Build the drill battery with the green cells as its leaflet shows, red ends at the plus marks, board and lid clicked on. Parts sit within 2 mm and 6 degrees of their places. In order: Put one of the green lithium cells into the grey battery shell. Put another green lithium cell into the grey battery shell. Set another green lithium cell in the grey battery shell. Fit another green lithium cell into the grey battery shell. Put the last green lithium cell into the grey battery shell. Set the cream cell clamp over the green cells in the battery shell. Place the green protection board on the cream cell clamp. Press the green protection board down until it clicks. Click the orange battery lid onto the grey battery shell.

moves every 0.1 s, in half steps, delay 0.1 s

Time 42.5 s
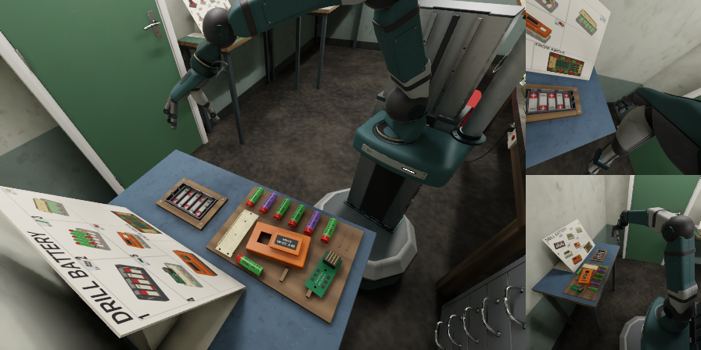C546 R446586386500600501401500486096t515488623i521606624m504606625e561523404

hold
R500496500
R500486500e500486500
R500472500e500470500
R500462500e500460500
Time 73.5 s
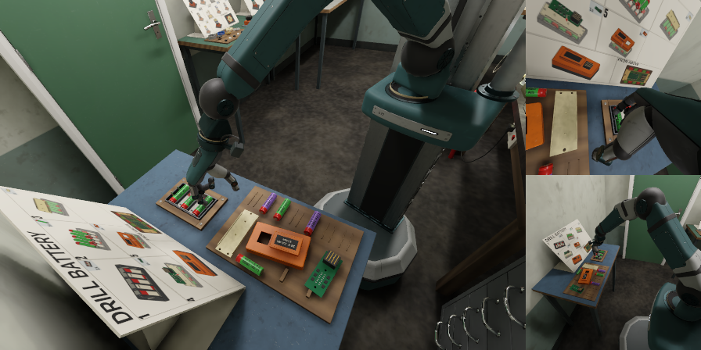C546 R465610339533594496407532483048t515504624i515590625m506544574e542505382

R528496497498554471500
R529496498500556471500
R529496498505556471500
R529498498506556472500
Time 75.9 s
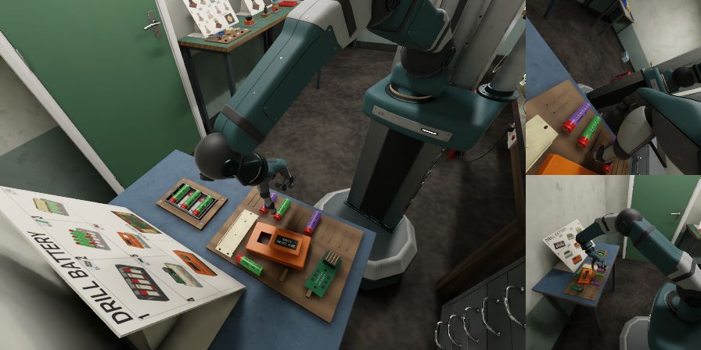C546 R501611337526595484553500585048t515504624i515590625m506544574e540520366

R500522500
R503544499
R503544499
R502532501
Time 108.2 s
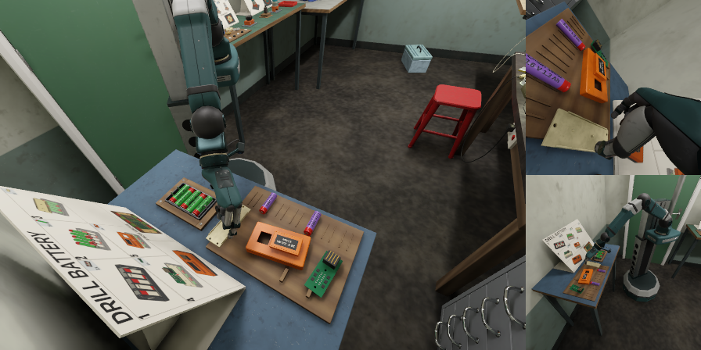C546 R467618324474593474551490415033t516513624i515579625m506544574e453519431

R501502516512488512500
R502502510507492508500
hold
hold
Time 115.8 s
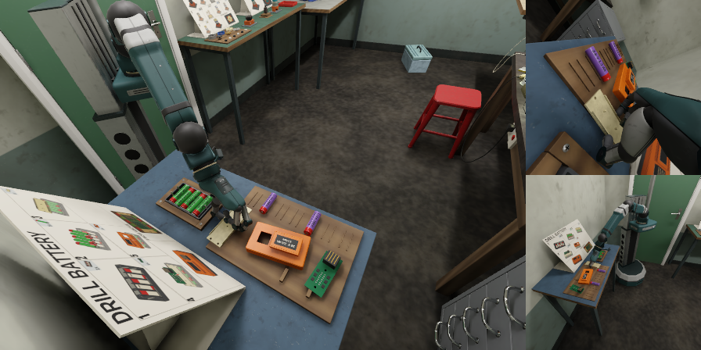C546 R467628328483594470582497443026t517519607i516577608m506544574e410535423

Rt500503499i501495498m500500497
hold
Rm500500497
Rm500500497
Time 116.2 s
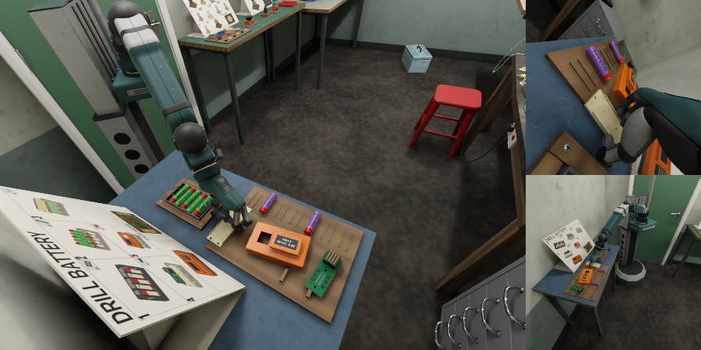C546 R467628328482594470582497444025t516519606i516576607m506544570e410535423

R500502500m500500497
Rm500500497
Ri500496500m500500497
R500500500
R500488500m500500497
R495472502
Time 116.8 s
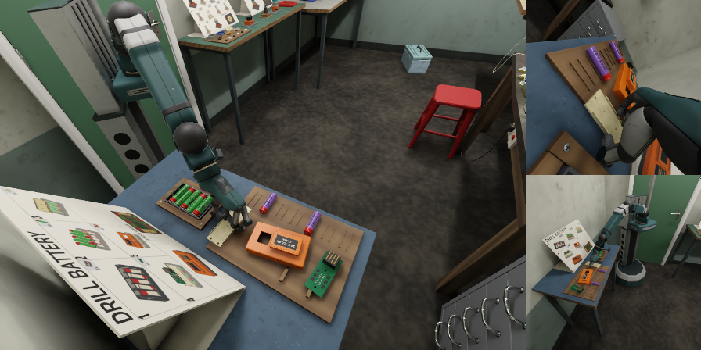C546 R467628328482594470582498444025t516519606i516575607m506544567e410534423

R470454503500504500500t500504499m500500497
R438448506500508500500
R407458510500512500500
R389472515500514500500i501495499m500501499
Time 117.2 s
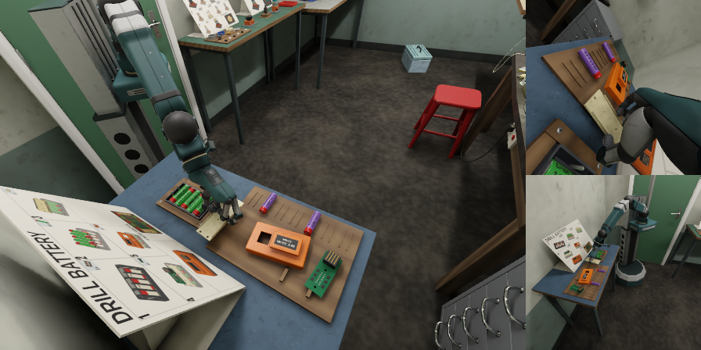C546 R458619330481594470580497440025t516520606i516575607m506544563e404521426

R379478514502516501500
R377480513502518501500
R375482512502518501500
R375482512500518500500
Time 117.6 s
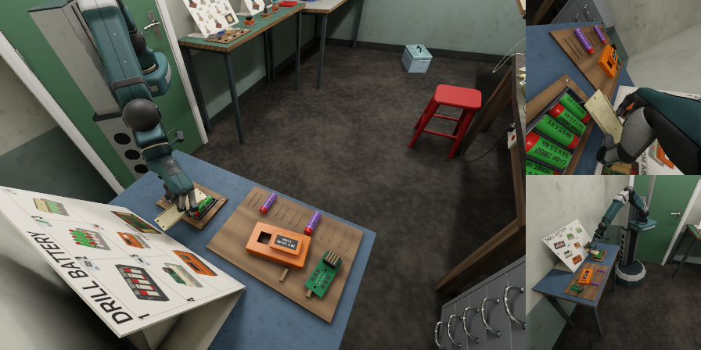C546 R432614333478594473572497431025t516520606i517575607m506545563e393509430

R375480512500520500500
R375480512502520501500
R380482510502520501500
R390484508502518501500
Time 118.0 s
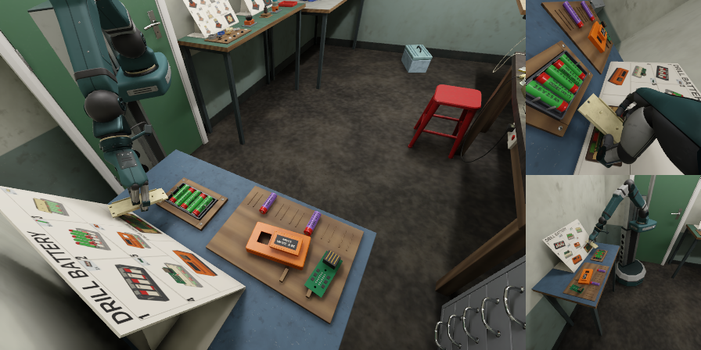C546 R407610337475594476561497421025t516520606i517575607m506545563e382501434

R418488506502514501500
R447492504500508500500
R473496501500504500500
R487500499
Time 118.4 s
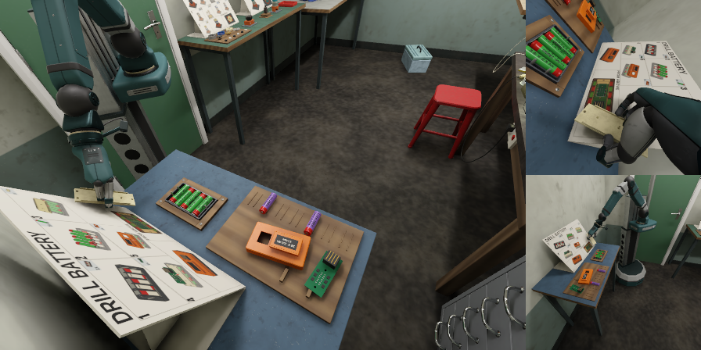C546 R392608339473594479554497416025t516520606i517575607m506545563e377498436

hold
hold
R502498505500500500500
R505498509
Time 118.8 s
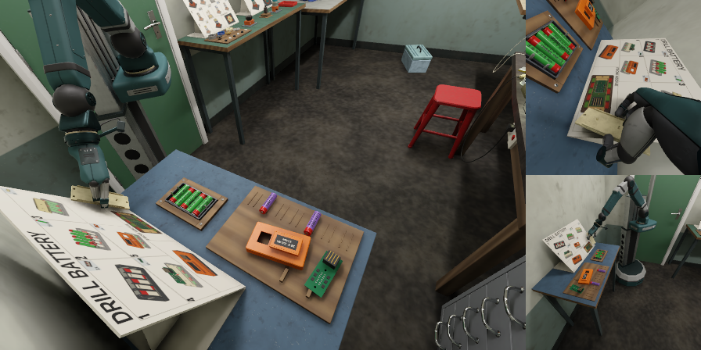C546 R391608339473594479554497416025t516520606i517575607m506545563e377498436

R510496516499502497500
R513496524500502496500
R517496530499504493500
R520496533501508489500
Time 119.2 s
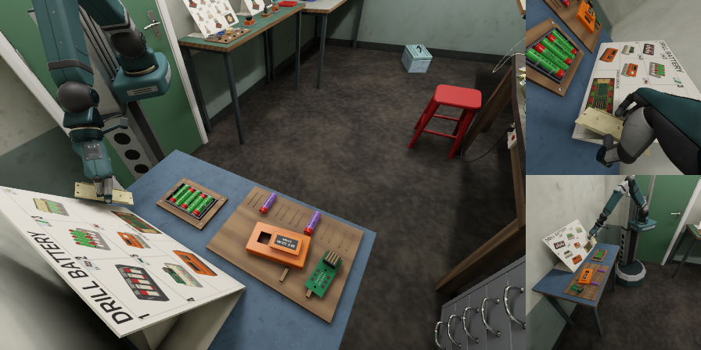C546 R393607343475595479553495415025t516520606i517575607m506545563e377496439

R519498535500512485500
R517502534500516480500
R515504529500520476500
R513508524500522476500
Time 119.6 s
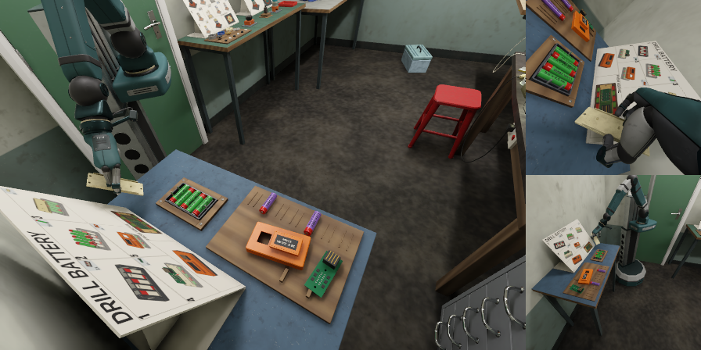C546 R398607350485597481542489410025t516520606i517575607m506545563e378493443

R510508522500522476500
R508508521500522476500
R508508521502522477500
R509508519502520477500
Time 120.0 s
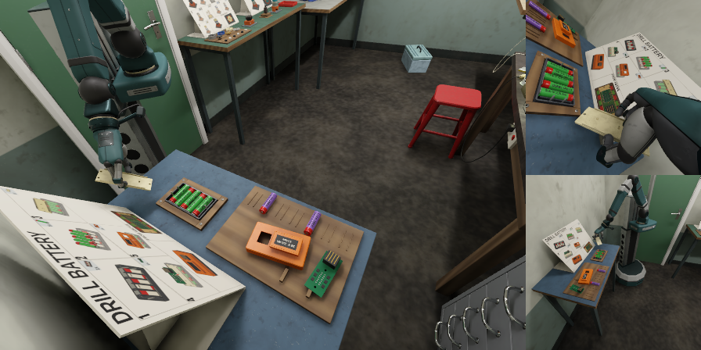C546 R400609355501598482524482404025t516520606i517575607m506545563e378492444

R509508519500520476500
R508510521501520474500
R508510521501520474500
R508510521501520474500
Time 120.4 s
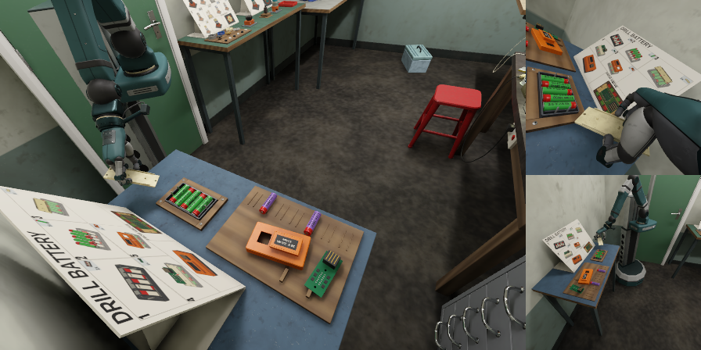C546 R403611359516597481505480402025t516520606i517575607m506545563e379492444

R508510521501520474500
R510510522501518474500
R510510522501518474500
R508510521501518474500
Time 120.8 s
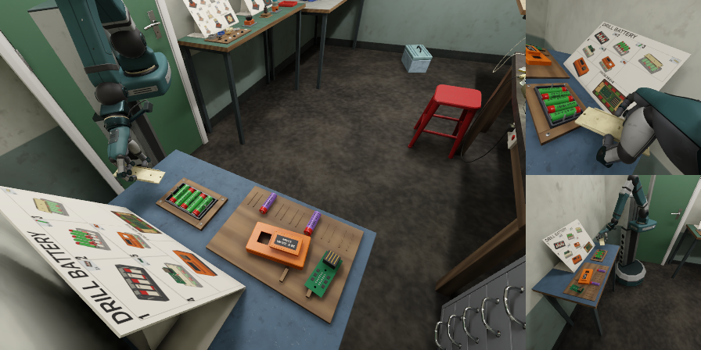C546 R405612364530593479489481402025t516520606i517575607m506545563e379493444

R506508520500516476500
R506508516501514478500
R506506511502510486500
R504504506502504492500
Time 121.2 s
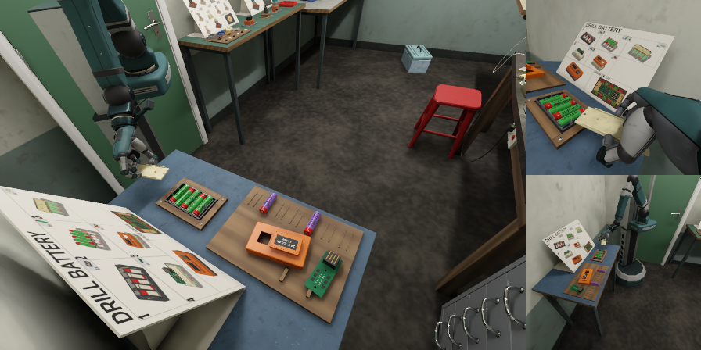C546 R407614368545586474472486405025t516520606i517575607m506545563e380494442

R502502505500502496500
hold
hold
hold
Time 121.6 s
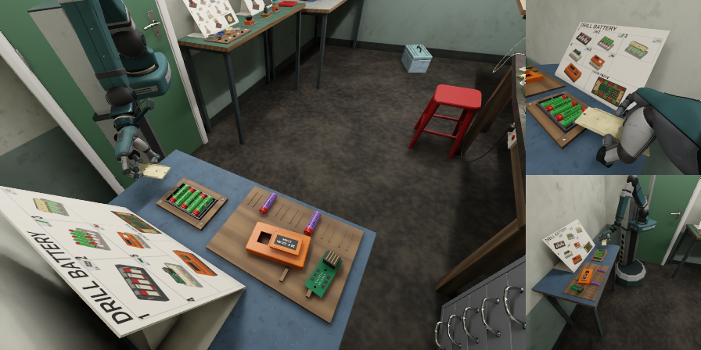C546 R407615369547584474470487405025t516520606i517575607m506545563e381494442

B503500498
B511500494
Rt501504500i500496499 B523500487
B535499479
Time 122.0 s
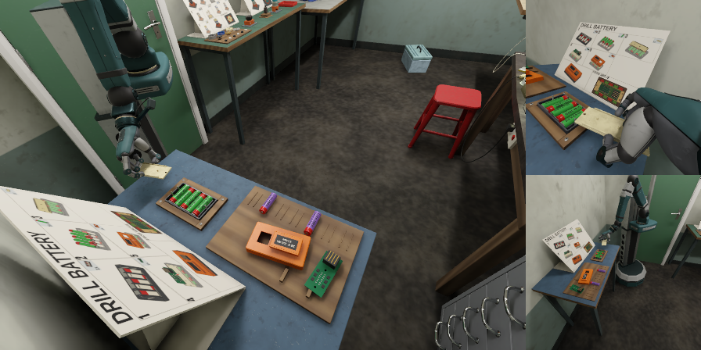C546 R410615369546584473469487406025t517520606i517575607m506545563e385494443

R503500499 B545499473
B553498470
R498500499 B560498466
B563498465
